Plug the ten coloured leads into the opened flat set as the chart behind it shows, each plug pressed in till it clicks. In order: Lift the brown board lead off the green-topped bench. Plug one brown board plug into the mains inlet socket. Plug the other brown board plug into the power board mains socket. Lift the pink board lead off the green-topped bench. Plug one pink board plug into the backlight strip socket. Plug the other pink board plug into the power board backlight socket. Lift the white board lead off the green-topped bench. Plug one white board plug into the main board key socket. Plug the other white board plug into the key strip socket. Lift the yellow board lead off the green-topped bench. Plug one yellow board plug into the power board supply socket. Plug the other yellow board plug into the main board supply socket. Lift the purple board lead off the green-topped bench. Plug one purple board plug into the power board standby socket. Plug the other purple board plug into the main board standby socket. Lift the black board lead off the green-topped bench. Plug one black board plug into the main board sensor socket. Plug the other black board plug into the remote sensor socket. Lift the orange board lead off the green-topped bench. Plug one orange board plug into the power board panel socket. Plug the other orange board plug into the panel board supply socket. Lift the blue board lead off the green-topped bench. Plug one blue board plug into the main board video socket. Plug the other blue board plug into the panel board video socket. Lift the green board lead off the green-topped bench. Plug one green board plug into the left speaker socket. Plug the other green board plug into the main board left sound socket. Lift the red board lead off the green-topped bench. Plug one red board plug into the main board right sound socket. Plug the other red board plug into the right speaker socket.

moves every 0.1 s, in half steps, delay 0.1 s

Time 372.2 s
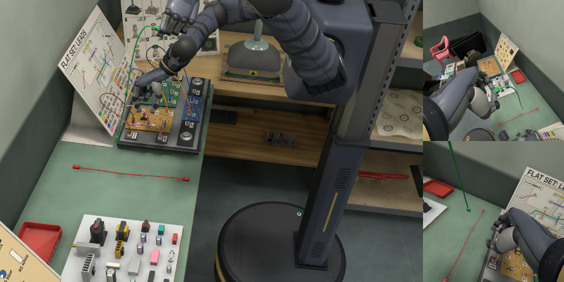C541 R463731555497594466400500510013t515527624i515567626m506544574r490540566l479539559e516694646 L476649525458591504510500600002t517466606i518443608m507455562r490457556l478458551e532597478

hold
hold
hold
hold
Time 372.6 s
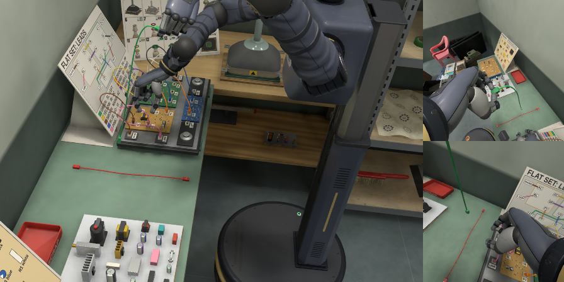C541 R463731555497594466400500510013t515527624i515567626m506544574r490540566l479539559e516694646 L476649525458591504510500600002t517466606i518443608m507455562r490457556l478458551e532597478

hold
hold
hold
hold
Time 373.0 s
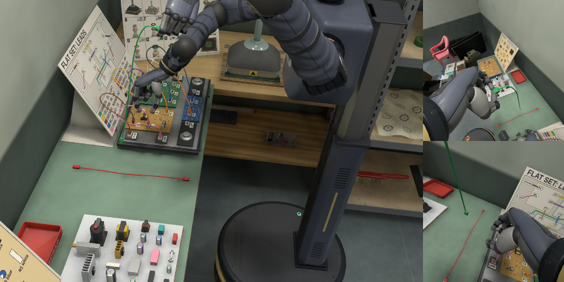C541 R463731555497594466400500510013t515527624i515567626m506544574r490540566l479539559e516694646 L476649525458591504510500600002t517466606i518443608m507455562r490457556l478458551e532597478

hold
hold
hold
hold
